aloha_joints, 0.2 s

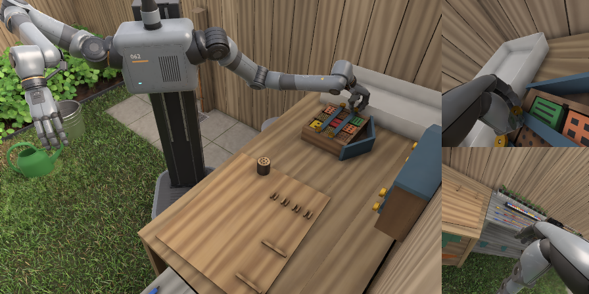R joints 51 126 -34 143 108 -46 28, 450 -261 354, 0 1 -100, 94 34 1, 96, tips 17 -13 122, 29 106 123, 6 107 125, -18 107 121. L joints -23 34 58 88 10 -79 50, 100 816 98, 1 0 -100, 24 -97 0, 16, tips 16 -31 123, 25 -63 124, 6 -64 124, -13 -40 60. Torso joints 663. Base. Camera 1196 232 946, -73 -1 -68, 4 100 -5
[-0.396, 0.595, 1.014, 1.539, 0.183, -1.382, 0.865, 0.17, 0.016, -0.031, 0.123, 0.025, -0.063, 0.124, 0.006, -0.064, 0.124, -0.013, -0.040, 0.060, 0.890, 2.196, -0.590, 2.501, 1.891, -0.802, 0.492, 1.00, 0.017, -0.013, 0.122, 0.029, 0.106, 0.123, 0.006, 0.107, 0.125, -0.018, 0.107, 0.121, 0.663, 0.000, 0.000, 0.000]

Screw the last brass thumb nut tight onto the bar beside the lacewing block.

[-0.515, 0.589, 1.059, 1.582, 0.505, -1.211, 0.427, 0.01, 0.019, -0.053, 0.115, 0.024, -0.051, 0.121, 0.006, -0.052, 0.119, -0.013, -0.040, 0.059, 0.888, 2.193, -0.588, 2.499, 1.888, -0.803, 0.494, 1.00, 0.017, -0.013, 0.122, 0.029, 0.106, 0.124, 0.006, 0.107, 0.125, -0.018, 0.107, 0.121, 0.663, 0.000, 0.000, 0.000]
